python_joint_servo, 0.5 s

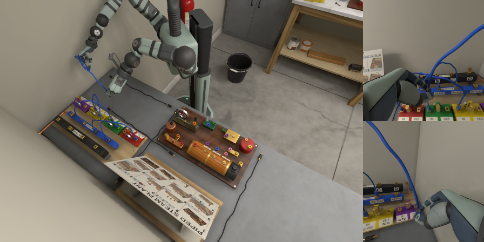R joints 148 19 29 101 6 -3 20, 593 -47 217, 13 64 -76, 99 -14 5, 3, tips 13 29 104, 13 50 105, 6 38 52, -8 37 46. L joints 167 39 45 123 71 2 50, 499 258 277, 56 -30 -77, -52 -86 -4, 2, tips 13 -29 105, 13 -51 106, 5 -38 53, -9 -36 47. Torso joints 650. Base. Camera 360 962 994, -15 -49 -86, -93 37 -5
right.servo_j([2.589, 0.323, 0.506, 1.763, 0.111, -0.059, 0.357])
right.gripper.move(0.003)
right.move_thumb(0.013, 0.029, 0.104)
right.move_index(0.013, 0.050, 0.105)
right.move_middle(0.006, 0.038, 0.052)
right.move_ring(-0.008, 0.037, 0.046)
left.servo_j([2.923, 0.689, 0.778, 2.147, 1.244, 0.038, 0.880])
left.gripper.move(0.002)
left.move_thumb(0.013, -0.029, 0.105)
left.move_index(0.013, -0.051, 0.106)
left.move_middle(0.005, -0.038, 0.053)
left.move_ring(-0.009, -0.036, 0.047)
torso.move(0.650)
base.move(0.000, 0.000, 0.000)

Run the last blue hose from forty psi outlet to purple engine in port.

right.servo_j([2.574, 0.316, 0.517, 1.764, 0.111, -0.038, 0.379])
right.gripper.move(0.000)
right.move_thumb(0.014, 0.037, 0.101)
right.move_index(0.014, 0.041, 0.102)
right.move_ring(-0.008, 0.036, 0.047)
left.servo_j([2.895, 0.635, 0.792, 2.037, 1.221, 0.012, 0.857])
left.gripper.move(0.000)
left.move_thumb(0.015, -0.042, 0.101)
left.move_index(0.015, -0.037, 0.101)
